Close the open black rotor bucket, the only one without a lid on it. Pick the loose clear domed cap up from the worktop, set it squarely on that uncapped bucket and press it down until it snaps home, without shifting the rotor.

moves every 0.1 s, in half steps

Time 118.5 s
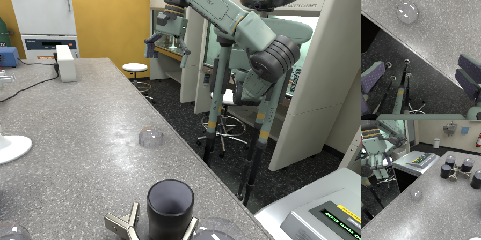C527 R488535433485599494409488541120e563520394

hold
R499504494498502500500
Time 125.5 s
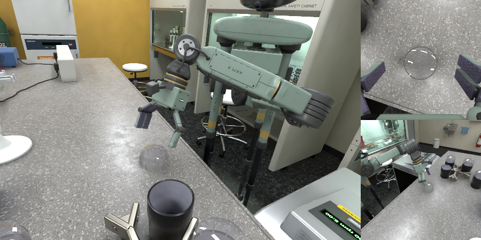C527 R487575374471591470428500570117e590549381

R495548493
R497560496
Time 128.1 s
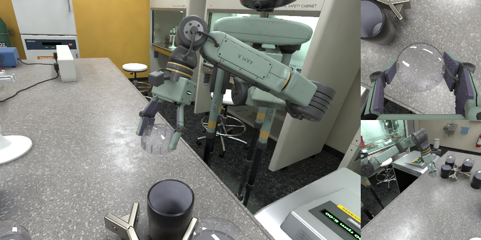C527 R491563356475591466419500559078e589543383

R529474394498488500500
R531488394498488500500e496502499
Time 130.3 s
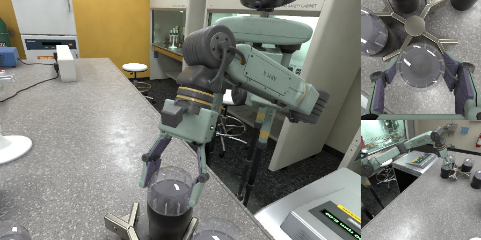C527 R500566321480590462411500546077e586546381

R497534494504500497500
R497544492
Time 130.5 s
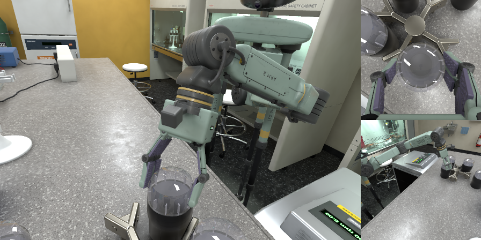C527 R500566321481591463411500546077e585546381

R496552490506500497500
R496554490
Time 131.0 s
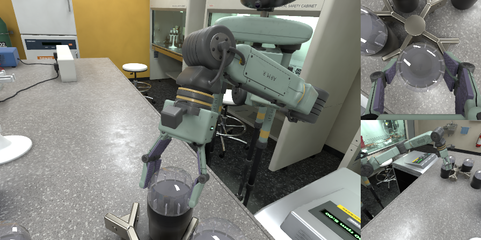C527 R500566321481591463411500546077e585546381

R497522496
R500510498500500500500
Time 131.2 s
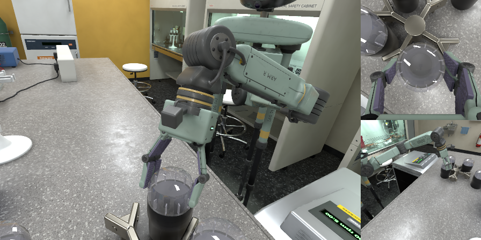C527 R500566321480591463411500546077e586546381

R500502500
R500498500
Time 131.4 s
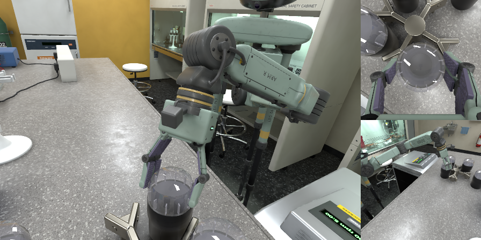C527 R500566321480591463411500546077e586546382

R500494500
hold
hold
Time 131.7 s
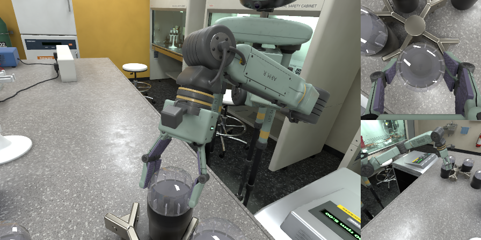C527 R500566321480591463411500546077e586546382

hold
R500498500
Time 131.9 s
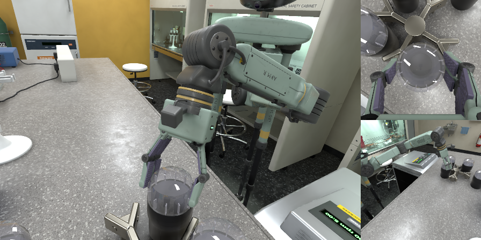C527 R500566321480591463411500546077e586546382

R500502500500500500521
hold
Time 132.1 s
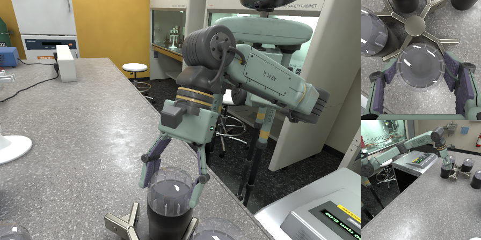C527 R500566320480591463411500546081e586546382

hold
hold
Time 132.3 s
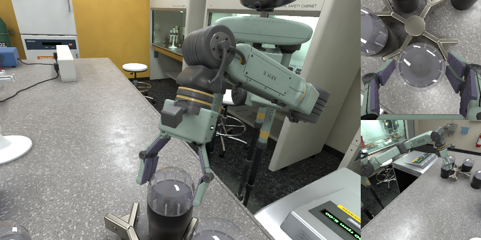C527 R500566321480591463411500546092e586546382

hold
hold
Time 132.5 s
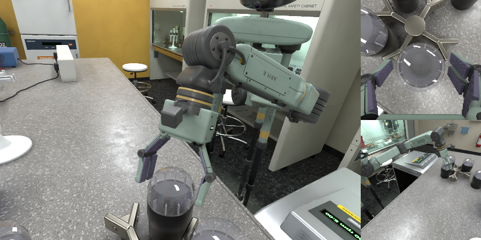C527 R500566321480591463411500546099e586546382

R500500502500500500504
R501492504
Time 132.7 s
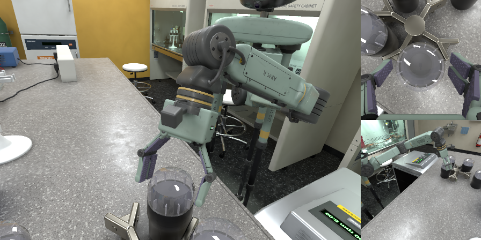C527 R500566321480591463411500546099e586546382

R503478506
R506456511
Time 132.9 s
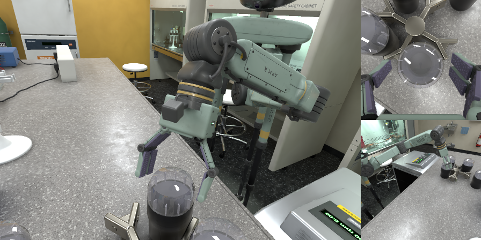C527 R500564321480591463411500546103e586545382

R509438519500500500517
R512426526
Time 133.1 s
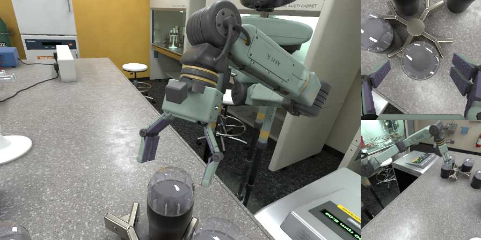C527 R501556324480591463411500546108e586541383

R517424530
R515434528
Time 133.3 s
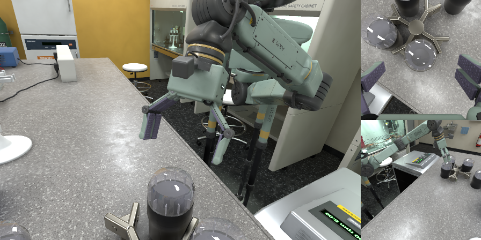C527 R503548327480591463411500546120e586537384

R512448524
R507466517
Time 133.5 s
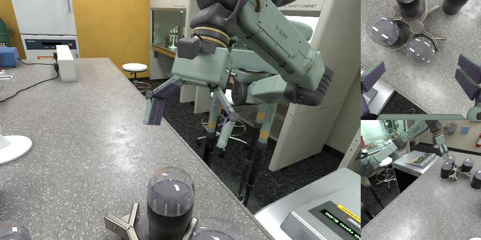C527 R504543329480591463411500546119e586534386

R506478509e496494503
R503490504
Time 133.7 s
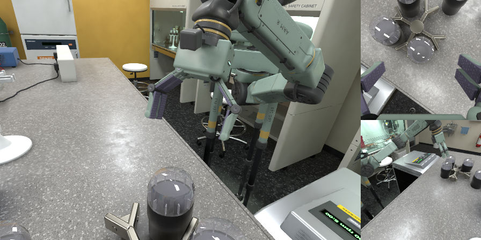C527 R504542330480591463411500546119e586533386

hold
hold
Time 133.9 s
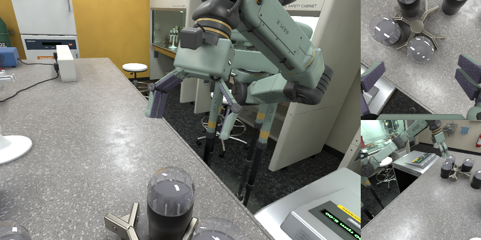C527 R504541330480591463411500546119e586533386

hold
hold
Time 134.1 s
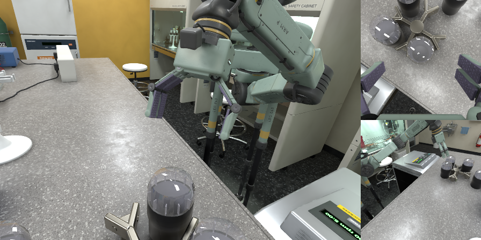C527 R504541330480591463411500546120e586533386

hold
hold
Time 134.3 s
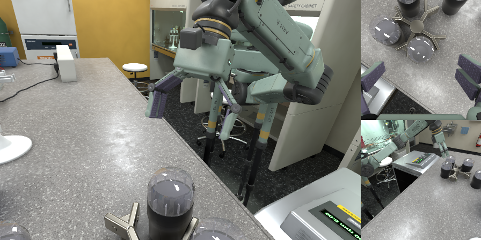C527 R504541330480591463411500546120e586533386

hold
hold
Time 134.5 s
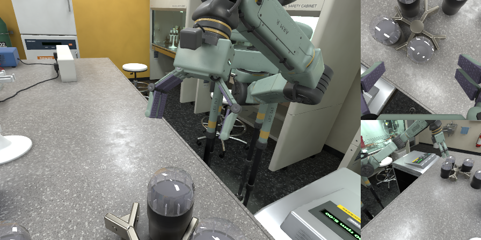C527 R504541330480591463411500546120e586533386

done
